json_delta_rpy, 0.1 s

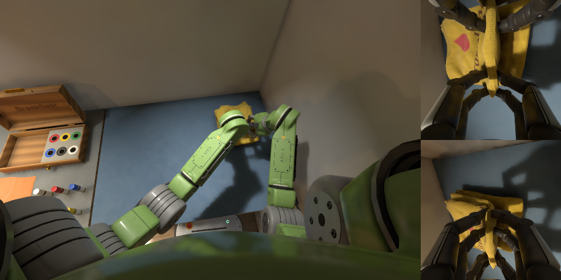R 493 -236 90, 44 13 -89, -89 -5 -45, 1, tips 19 -12 146, 18 5 143, -18 10 145, -18 -11 146. L 487 -127 90, 45 -8 -89, -89 -5 -44, 3, tips 18 11 145, 18 -8 144, -18 -7 144, -18 10 144. Base. Head -6 63. Camera 95 -8 785, 45 -4 -89, -10 -100 0

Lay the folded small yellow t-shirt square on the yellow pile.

{"right": {"position": {"x": -3.5, "y": 0.0, "z": -2.3}, "rotation": {"roll": 0.1, "pitch": 0.4, "yaw": 0.0}, "grip": 0.00}, "left": {"position": {"x": -2.9, "y": -0.8, "z": -2.4}, "grip": 0.00}}
